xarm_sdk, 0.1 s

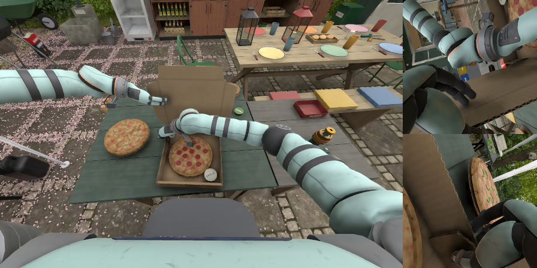R 448 164 37, 33 16 -93, -12 98 13, 9, tips 13 27 104, 17 58 104, 3 40 106. L 510 165 214, 63 -52 -58, 59 81 -8, 43, tips 13 -12 105, 18 -68 105, 3 -68 105. Base. Camera 106 3 569, 56 0 -83, 0 -100 0
right.set_servo_cartesian([447.7, 164.5, 36.9, 172.0, 20.2, -175.8])
right.set_gripper_position(99)
right.move_thumb(13.0, 27.2, 104.0)
right.move_index(16.8, 57.9, 104.5)
right.move_middle(3.1, 40.4, 106.2)
left.set_servo_cartesian([509.9, 165.5, 214.1, -172.0, 54.2, 150.4])
left.set_gripper_position(457)
left.move_thumb(12.7, -12.1, 104.6)
left.move_index(17.7, -67.9, 105.4)
left.move_middle(3.3, -68.1, 105.0)
base.move(0.0, 0.0, 0.0)

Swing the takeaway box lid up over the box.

right.set_servo_cartesian([448.5, 164.0, 34.2, 171.9, 20.0, -176.1])
right.set_gripper_position(0)
right.move_thumb(14.2, 43.6, 98.1)
right.move_index(16.9, 57.7, 104.9)
right.move_middle(5.1, 24.9, 96.4)
left.set_servo_cartesian([536.5, 166.4, 209.3, -166.0, 48.2, 155.5])
left.set_gripper_position(445)
left.move_thumb(11.7, -13.3, 104.5)
left.move_index(17.6, -68.4, 105.4)
left.move_middle(3.2, -67.9, 105.0)
